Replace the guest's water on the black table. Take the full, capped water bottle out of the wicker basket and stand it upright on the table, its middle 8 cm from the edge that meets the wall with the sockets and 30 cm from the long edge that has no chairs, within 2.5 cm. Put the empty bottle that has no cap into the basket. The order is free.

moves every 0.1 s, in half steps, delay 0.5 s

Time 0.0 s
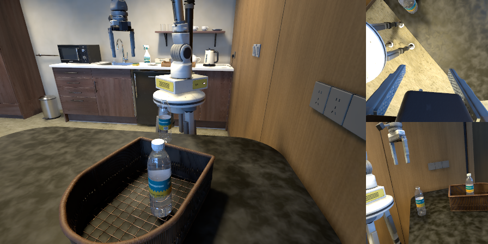C523 R428517485500600500421500438080e485425542

hold
R506504499500504500500
R515508496498510500500
R527516491496520499500
R538524489494528501500
R544528485492534501500
R548530484492536501500
R550530484492538499500
R550530484492538499500
R550530486492536499500
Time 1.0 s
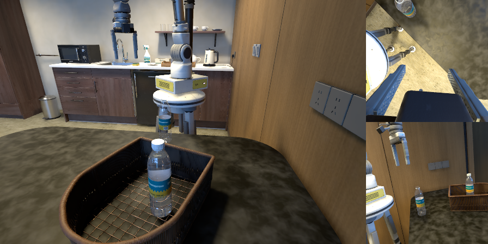C523 R433520484500600497414498450080e487425543

R550532484492536501500
R550532484492538501500
R548530484492538499500
R548530486492538499500
R550532486492538499500
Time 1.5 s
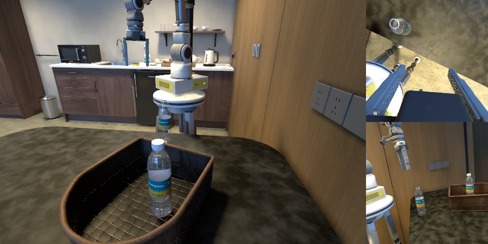C523 R446528480498600491402496481080e492424547

R550530486492538501500
R550530484492538501500
R548530484492538499500
R548532486492538499500
R548530486492536499500
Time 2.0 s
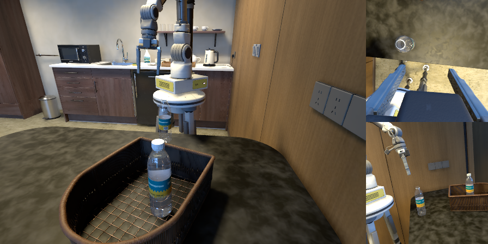C523 R459537476493599485401495516080e494424548

R548528486492534499500
R540526487494532499500
R534522490494528499500
R525516493496522499500
R519510496496514499500
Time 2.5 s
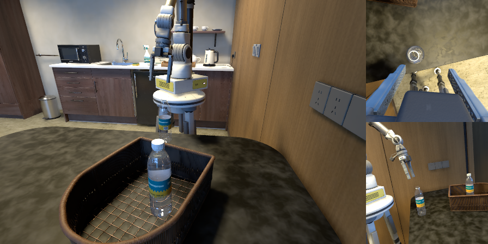C523 R473545472486597482414498551080e494424545

R510506497498508500500
hold
hold
R498504498
R495520495
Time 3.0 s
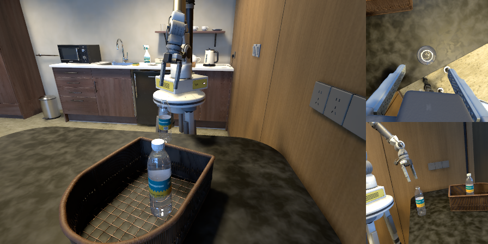C523 R480550470483597481425500566080e492425539

R491540493
R486568486
R482588482500502500500e461530396
R480600479e475542382
R482598482e505548386
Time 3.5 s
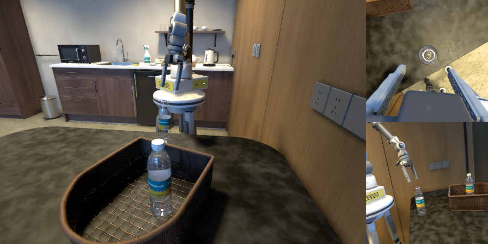C523 R479553469483597481426500567080e491425537

R486582486e529546403
R489562489e532538425
R491544491
R493532493
R495520493
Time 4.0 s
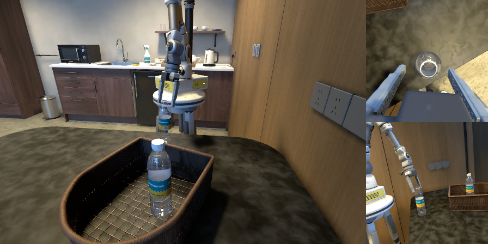C523 R475576464483597482426500568080e485434511

hold
hold
R502498500500500500476
hold
R500500500
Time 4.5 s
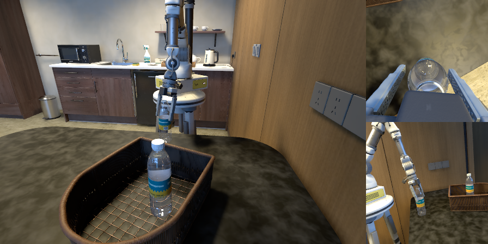C523 R473586463483597481427500568080e486442497

hold
hold
hold
R500480498e514486518
R499460494500498500500e511474538
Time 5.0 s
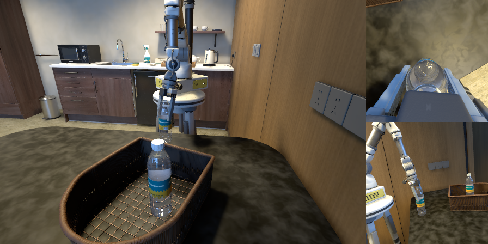C523 R473586463483597481427500568059e486442497

R498442484498496500500e479468554
R495438473500494500500e452472558
R493432463500492500500e448476558
R493426443500488500500
R489422426500484500500
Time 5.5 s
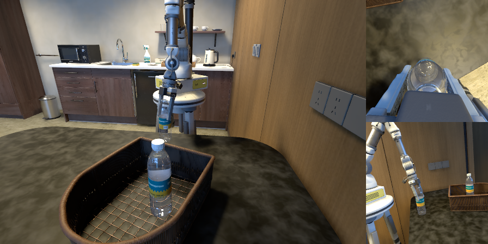C523 R473582462483597481426500568059e487439501

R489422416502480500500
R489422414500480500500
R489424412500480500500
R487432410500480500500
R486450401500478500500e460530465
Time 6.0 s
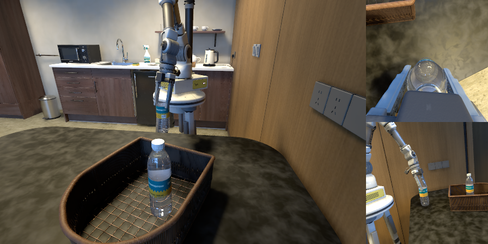C523 R471561448484597479420500560058e476434514

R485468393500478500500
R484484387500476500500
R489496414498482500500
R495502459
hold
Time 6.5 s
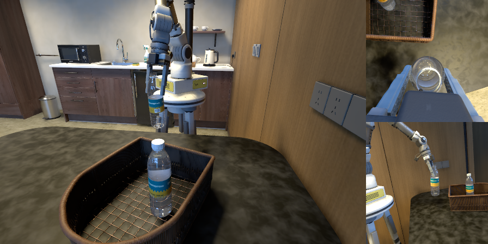C523 R468544423489597477410500543056e468437512

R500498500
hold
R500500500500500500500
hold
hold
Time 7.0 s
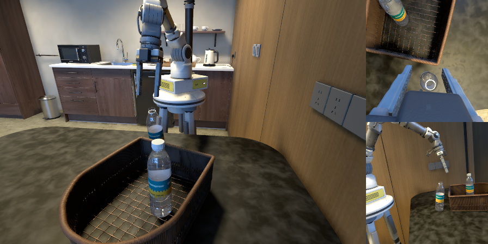C523 R466543409491597476406500534056e462446501

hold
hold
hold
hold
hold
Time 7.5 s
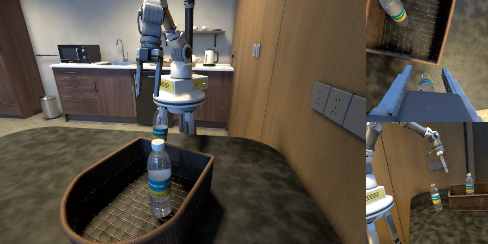C523 R466543409491597476406500534056e462446501

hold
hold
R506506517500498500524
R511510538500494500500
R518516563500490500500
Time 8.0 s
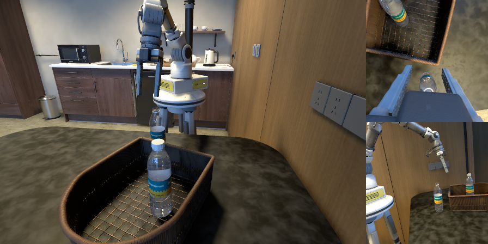C523 R466543409491597476406500534056e462446501

R522522579500486500500
R527526588500484500500
R525524586500486500500
R521520573502488500500
R518516561502490500500e506484533
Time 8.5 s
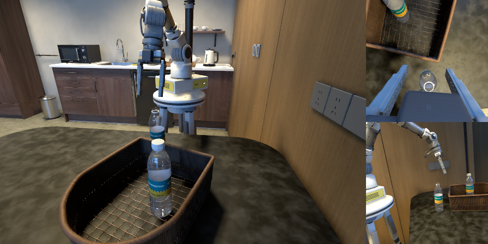C523 R468545416492597475405500531080e464442506

R513512542500492500500e501490522
R506510529e502494514
R504504513e503496506
hold
hold
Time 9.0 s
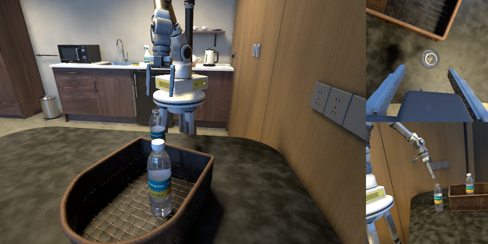C523 R474551436495597474402500519080e468435518

R500500500
hold
hold
hold
R495518493
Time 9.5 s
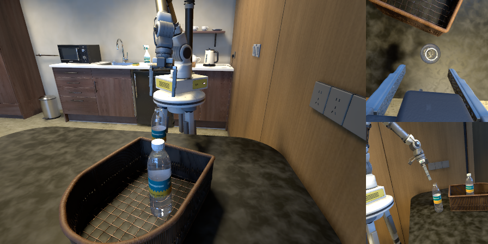C523 R475552440495596474401500517080e468434520

R490540483
R485566472500502498500
R484584468
R484596468500502500500
R489594472
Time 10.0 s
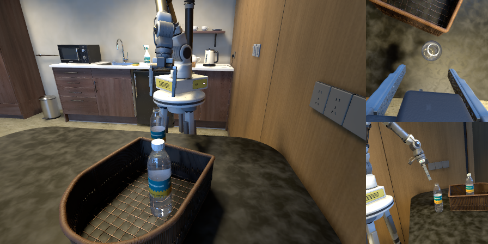C523 R475553440495596474401500517080e468434519

R495584477
R496568483
R498548488
R499530492e505520476
R499514496e502510488
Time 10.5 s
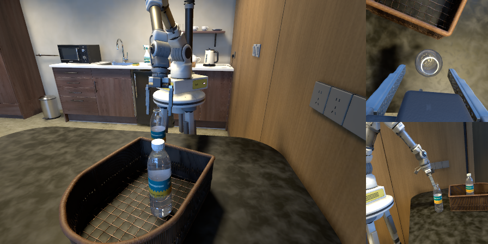C523 R471575432496597475402500518080e464446500

Re501504496
R500500500
R502500500500500500476
hold
R500500500
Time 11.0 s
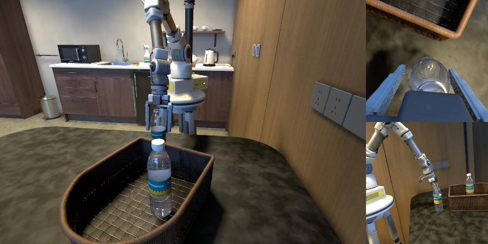C523 R471586429496597475402500518080e466453491

hold
hold
hold
R500480500
R500456500
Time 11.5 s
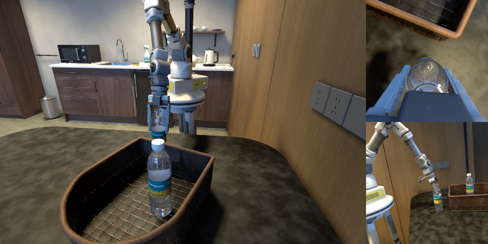C523 R471586429495597474402500518060e466453491

R498428498
R499408496
R499394494e485460567
R499390494e490462563
R498390488e497468554
R495394475e501476540
